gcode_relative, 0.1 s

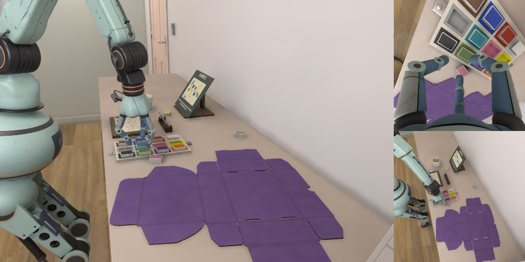R 326 -246 68, 6 13 -99, 99 10 7, 47, tips 0 -32 147, 27 16 147, -27 16 146. Base. Camera 237 -1127 418, 28 89 -35, 96 -30 0

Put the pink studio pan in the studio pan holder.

G91 G1 X12.9 Y-5.7 Z-4.2 A1.3 B-0.7 C0.4 S47.4
